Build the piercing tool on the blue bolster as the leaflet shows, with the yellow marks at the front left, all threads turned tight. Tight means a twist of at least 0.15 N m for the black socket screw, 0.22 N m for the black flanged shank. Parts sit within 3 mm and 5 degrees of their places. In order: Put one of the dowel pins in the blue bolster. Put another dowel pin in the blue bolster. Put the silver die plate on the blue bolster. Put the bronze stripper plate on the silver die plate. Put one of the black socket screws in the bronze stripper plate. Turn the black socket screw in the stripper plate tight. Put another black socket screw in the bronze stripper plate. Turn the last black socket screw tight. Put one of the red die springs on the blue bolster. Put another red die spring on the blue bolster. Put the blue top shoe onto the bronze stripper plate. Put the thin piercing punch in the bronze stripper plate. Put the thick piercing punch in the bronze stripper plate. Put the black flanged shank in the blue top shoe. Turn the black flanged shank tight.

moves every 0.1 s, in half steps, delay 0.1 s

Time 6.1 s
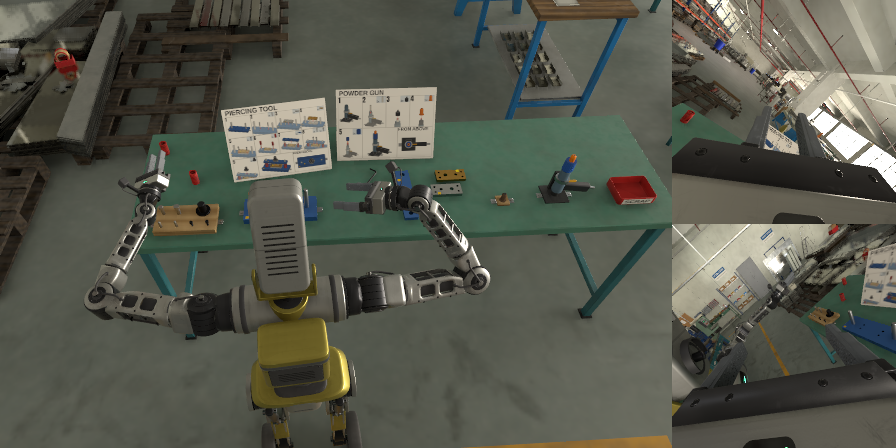C552 R502758472405520525531537588110e594800431 L353782538500481598585448490034e339799413

L468606517469480507500
L469602511469480509500
L472600503467482511500
L474600498467484511500
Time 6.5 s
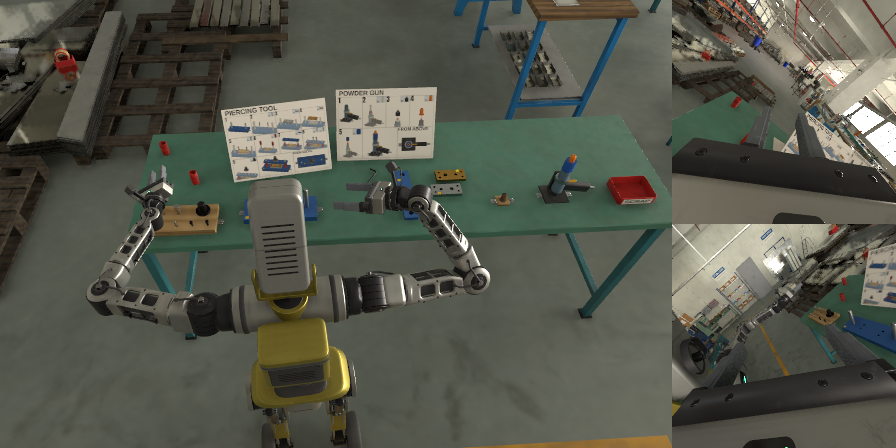C552 R502758472405520525531537588110e594800431 L346805542485503599588454515034e340798416

L472598493467484513500
L473596489467486513500
L475594486467486511500
L475594484467486511500
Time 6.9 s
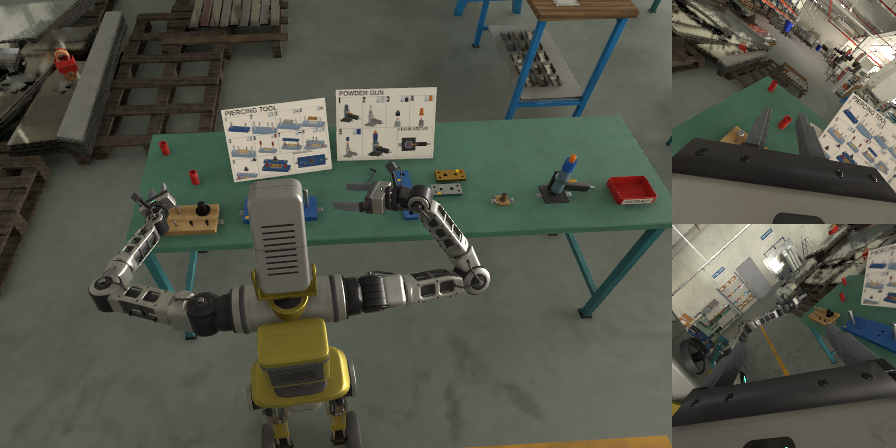C552 R502758472405520525531537588110e594800431 L340826540473525593589469535034e340798419

L476592482467488513500
L476590480467488513500e508498525
L480582478469488511500e508498523
L482568482473490510500
